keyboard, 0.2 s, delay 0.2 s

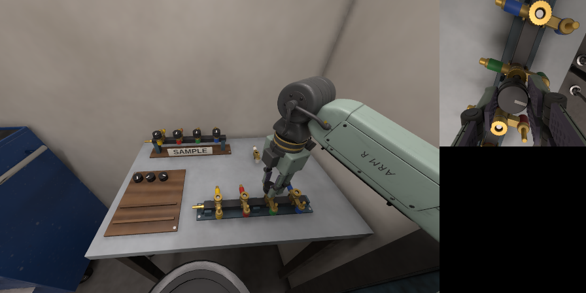R 145 346 249, -1 100 1, 37 1 -93, 31. Base. Camera 468, 0 64 77, 100 0 0

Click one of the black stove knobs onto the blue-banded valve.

> d6 r1 s2 x8
